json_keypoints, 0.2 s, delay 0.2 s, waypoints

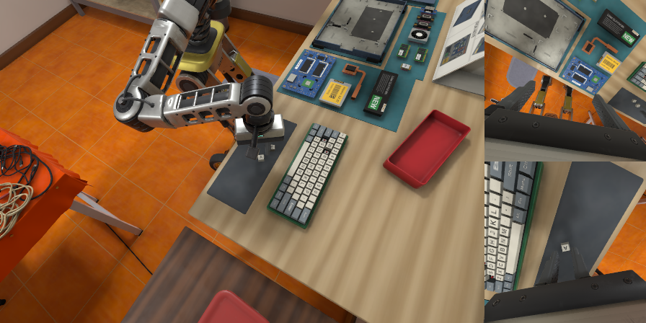R 277 -474 867, 0 0 -100, -96 -28 0, 24. L 403 -14 1090, 0 0 -100, 0 -100 0, 110. Base. Camera 363 -791 1424, -20 43 -88, 97 23 -11
{"right": {"points": [277.5, -474.0, 987.1, 298.3, -468.2, 867.0, 256.1, -480.5, 867.2]}, "left": {"points": [403.4, -13.7, 1210.2, 403.4, -78.7, 1090.2, 403.4, 51.3, 1090.2]}, "base": [0.0, 0.0, 0.000]}

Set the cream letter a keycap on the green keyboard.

{"right": {"points": [276.7, -475.5, 958.5, 296.0, -470.1, 838.4, 256.6, -481.6, 838.6]}, "left": {"points": [403.3, -13.7, 1210.3, 403.3, -78.7, 1090.2, 403.3, 51.3, 1090.3]}, "base": [0.7, 0.0, 0.000]}
